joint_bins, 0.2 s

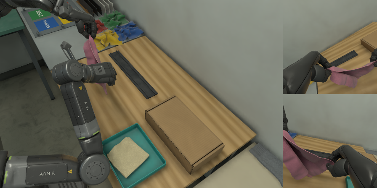R joints 69 22 -38 116 38 -103 76, 512 -50 234, 19 43 -88, 97 -20 11, 0, tips 16 46 121, 21 57 125, 4 55 124, -13 52 122, -28 54 110. L joints 124 35 -91 96 84 -80 67, 533 103 311, 3 -13 -99, -100 -3 -3, 0, tips 10 -50 120, 18 -54 126, 4 -57 126, -13 -48 122, -27 -51 109. Torso joints 257. Base. Camera 298 -649 841, 36 55 -76, 84 -54 0

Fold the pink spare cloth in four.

136 130 126 125 140 125 121 0 128 128 128 128 128 128 128 128 128 128 128 128 128 128 128 125 135 130 135 131 133 121 0 128 128 128 128 128 128 128 128 128 128 128 128 128 128 128 129 128 128 128
